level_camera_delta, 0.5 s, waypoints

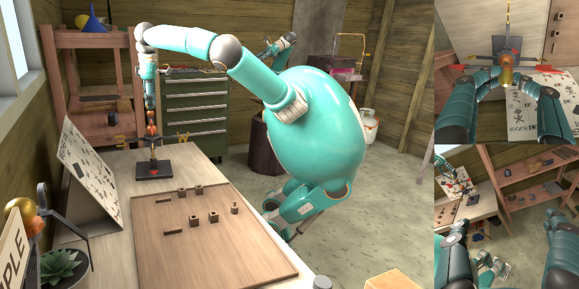R 196 164 1566, -82 50 -29, -21 21 95, 126, tips 0 -75 146, 12 74 147, -12 74 147. L -230 259 1003, 0 100 0, 21 0 -98, 16, tips 0 18 145, 12 -15 146, -12 -16 146. Base. Camera 525, 1 37 93, 100 -2 0

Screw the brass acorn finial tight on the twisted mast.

R500500499500500500500 L500499501499626500485t500480491i500514494m500517493 B500500500
